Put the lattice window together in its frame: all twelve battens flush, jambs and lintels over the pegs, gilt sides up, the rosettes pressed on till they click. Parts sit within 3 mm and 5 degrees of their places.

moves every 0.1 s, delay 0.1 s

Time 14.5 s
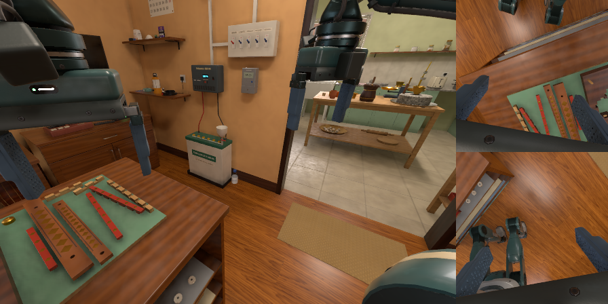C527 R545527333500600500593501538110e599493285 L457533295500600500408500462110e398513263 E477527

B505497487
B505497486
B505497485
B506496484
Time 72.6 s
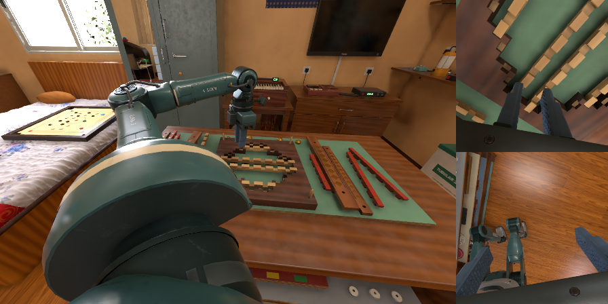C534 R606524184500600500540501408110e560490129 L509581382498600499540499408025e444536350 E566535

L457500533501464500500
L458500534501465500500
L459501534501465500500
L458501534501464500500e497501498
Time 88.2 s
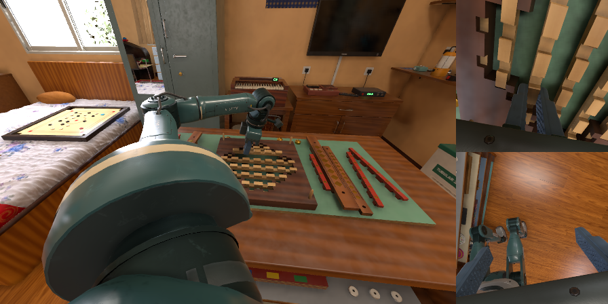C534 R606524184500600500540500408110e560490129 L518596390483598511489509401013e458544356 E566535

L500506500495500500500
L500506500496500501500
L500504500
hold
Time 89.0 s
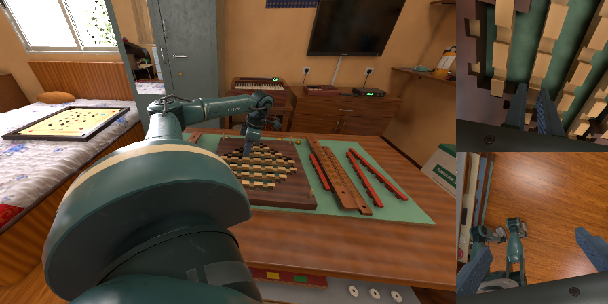C534 R606524184500600500540501408110e560490129 L518599390482598502489500401019e461546357 E566535

hold
L499496500
L500482500
L499468499500501499507
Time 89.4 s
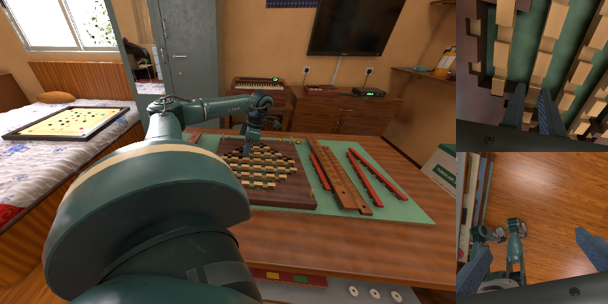C535 R606524184500600500540500408110e560490129 L518598390482598502489500401018e461546357 E566535

L495459495500505498500
L486460491499512497500
L475474484498522496500
L465490477498531494500e450468476
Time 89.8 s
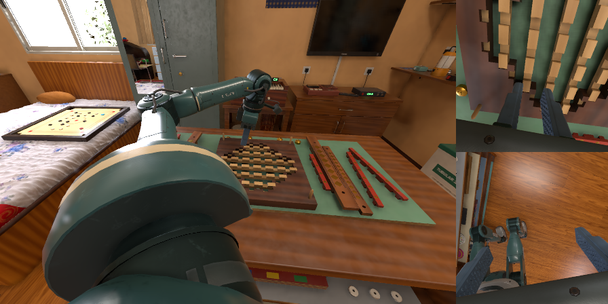C534 R606524184500600500540500408110e560490129 L514582387486599503476500403025e457542356 E566535

L461499473496534493500e445468467
L460501471495535493500e450474463
L460501471494536494500
L461500471494535495500
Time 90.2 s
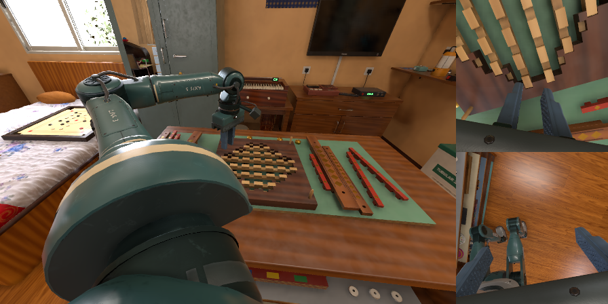C534 R606524184500600500540501408110e560490129 L498581376496600503433500426025e435530344 E566535

L460500471493535496500
L460500471492535496500
L459501471492536497500e475501464
L460504471492534499500e478506467
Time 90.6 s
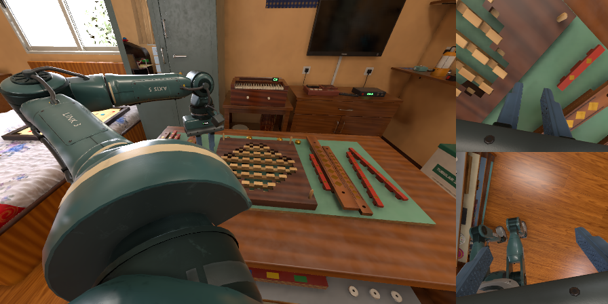C534 R606524184500600500540501408110e560490129 L481581364502600493405500469025e420525327 E566535

L464513473493530500500
L471523476494524500500
L483528484497514500500
L493525492499505501500
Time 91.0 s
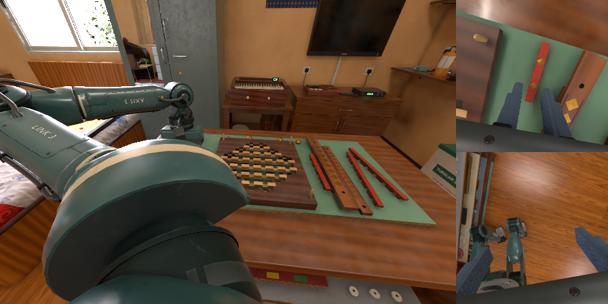C534 R606524184500600501540501408110e560490129 L467588353499599484400500508025e412527314 E566535

L499514497
L500505499
L500500500500500500500
hold
L500501500
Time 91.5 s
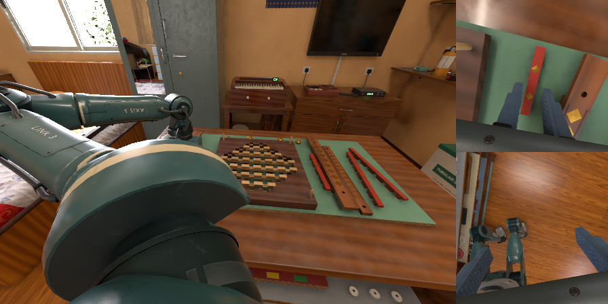C534 R606524184500600500540500408110e560490129 L466593352498599483401499511025e412527313 E566535

L499508499
L499514498
L500516497
L500515497
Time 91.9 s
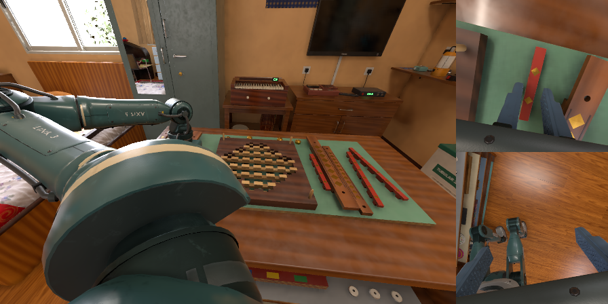C534 R606524184500600500540500408110e560490129 L466597351498599483401499510025e412527313 E566535

L500511498
L500507499
L500504499
hold
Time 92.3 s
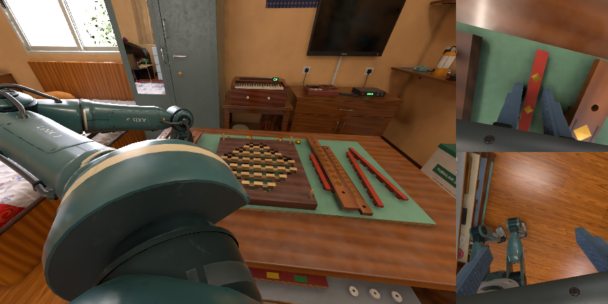C534 R606524184500600500540500408110e560490129 L466601350498599483401499510025e412528314 E566535

hold
L500500501500500500482
hold
L500500500
hold
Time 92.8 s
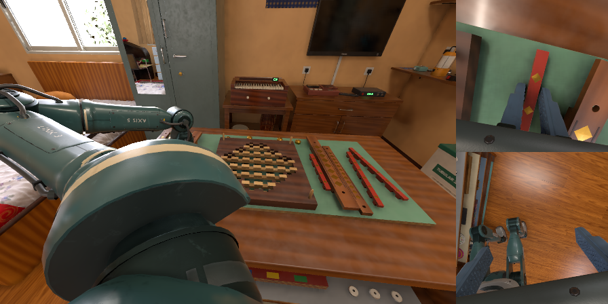C534 R606524184500600500540500408110e560490129 L466602351498599483401499510015e412528314 E566535

hold
hold
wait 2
L500484500e498501496
L500468500e497500493
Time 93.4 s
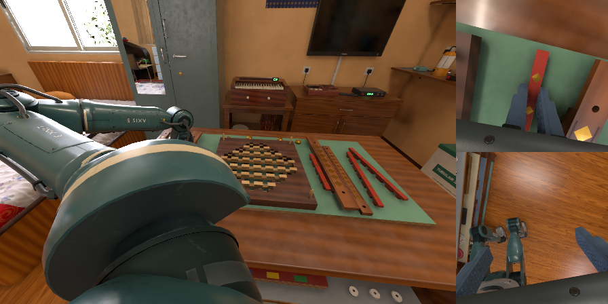C534 R606524184500600500540500408110e560490129 L466601350498599483401499510013e412528314 E566535

L502456500
L507455502
L526466507499500498500
L547480511499500497500
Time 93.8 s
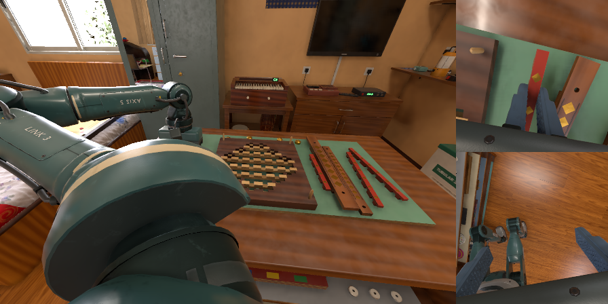C534 R606524184500600500540501408110e560490129 L468584351498599484401500510013e411526312 E566535

L560492514500500497500
L564498515501500496500
L565500515501500495500
L565500515500500495500
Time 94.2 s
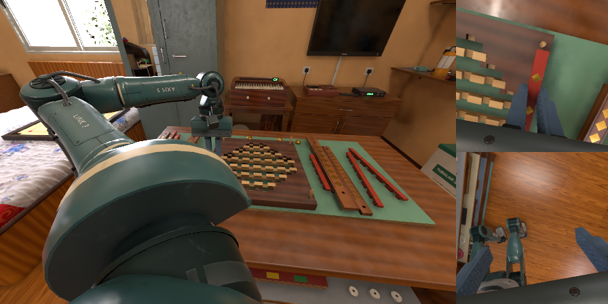C534 R606524184500600500540500408110e560490129 L493580357502599484401504511013e422527331 E566535

L565499515500500496500
L565500515501500496500
L565500516501500496500
L564500516501500496500
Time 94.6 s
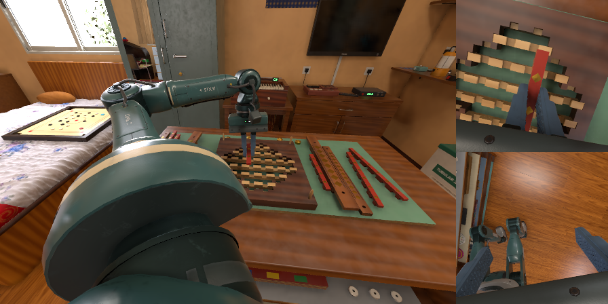C534 R606524184500600500540500408110e560490129 L521580363508598484401510511013e442535349 E566535

L564500516501500496500
L562503515501500496500
L550515512501500496500e542515508
L535528509e525509503
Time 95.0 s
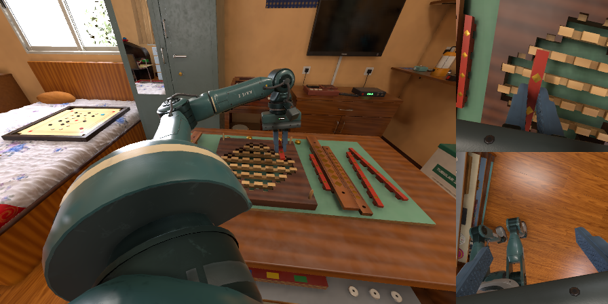C534 R606524184500600500540500408110e560490129 L547581369513598483402515511013e467546359 E566535

L517532505
L506529502
L500517501
hold
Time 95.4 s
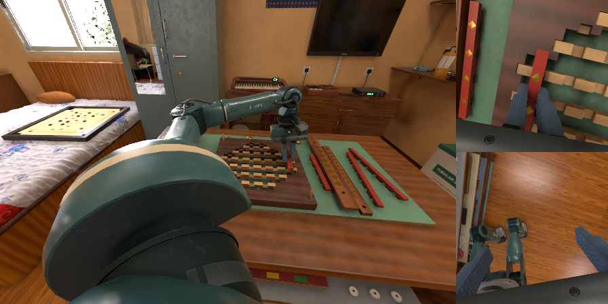C534 R606524184500600500540500408110e560490129 L554593370515598484402516511013e475549359 E566535

hold
hold
L500501500
L500503500
L500505501
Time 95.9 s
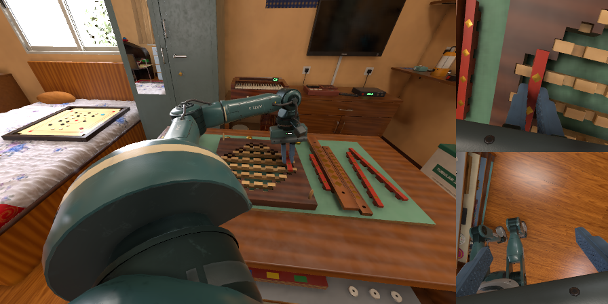C534 R606524184500600500540500408110e560490129 L554594371515598484402517511013e474550359 E566535

L500506501
L500506500
L500505500
L500506500501501500500
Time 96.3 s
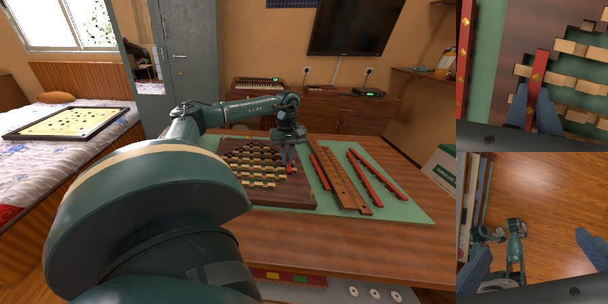C534 R606524184500600501540501408110e560490129 L554595371515598484402517511013e474550359 E566535

L499506499501502500500
L499504499500502500500
L499501499499501500500
L499501500499500501500
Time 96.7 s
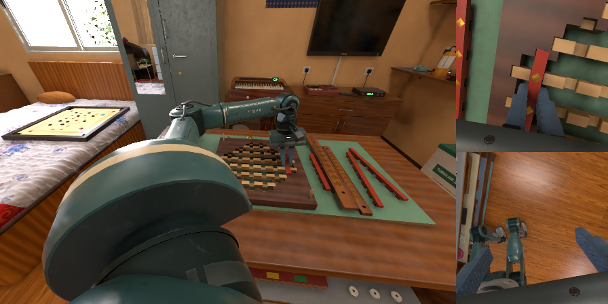C534 R606524184500600500540501408110e560490129 L554597370515598484402517513013e474550359 E566535

L499502500499498502500
L499502500499498505500
L500503501500499509500
L500504501500500511500
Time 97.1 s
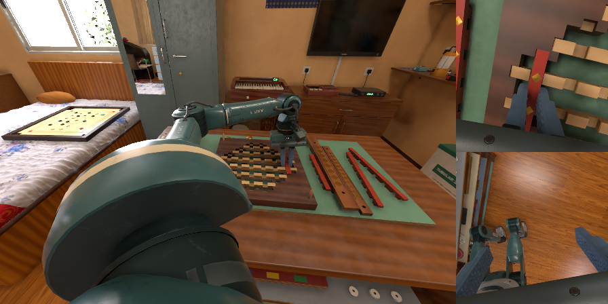C534 R606524184500600500540501408110e560490129 L553598370510598483401512511013e475551359 E566535

L500504500500500510500
L500503500501500507500
hold
hold
